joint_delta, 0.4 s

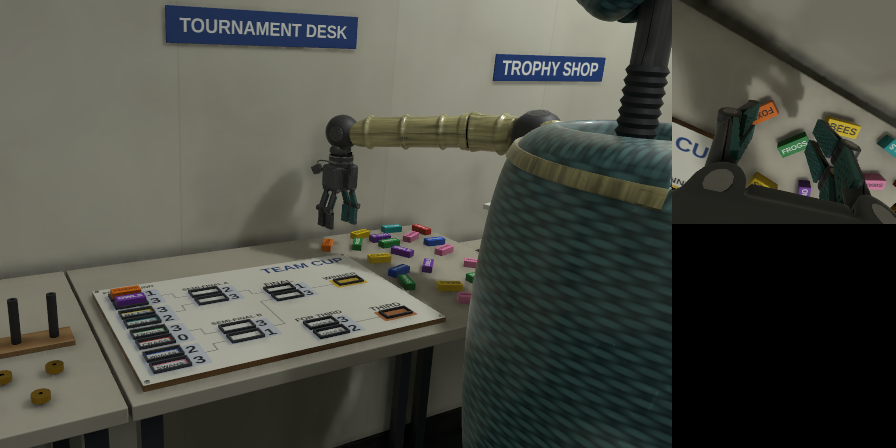R joints 99 40 74 66 101 83 -157, 938 -368 58, 0 1 -100, 2 -100 -1, 70. Torso joints 547. Base. Camera -266 729 545, 71 -64 -29, -66 -75 5

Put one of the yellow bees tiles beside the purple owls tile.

R487518496423503499388500 B500500500
